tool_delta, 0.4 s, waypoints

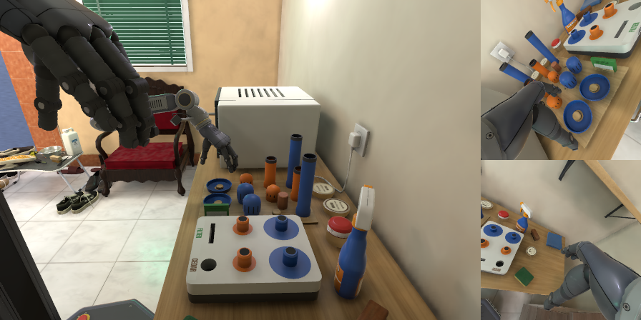R -146 77 249, 1 100 0, 97 -1 -26, 96, tips 15 -12 123, 21 106 124, 4 106 125, -13 107 122, -28 104 102. L -79 390 789, 0 100 0, -90 0 44, 96, tips 15 12 123, 24 -105 124, 6 -106 125, -10 -40 66, -21 -39 60. Base. Camera 488, 0 43 90, 100 0 0

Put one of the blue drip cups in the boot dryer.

R501502500501500500500t500500500r500500500 L503496548501500509500t500500500i499500500m500500500r500500500l500500500 B500500500
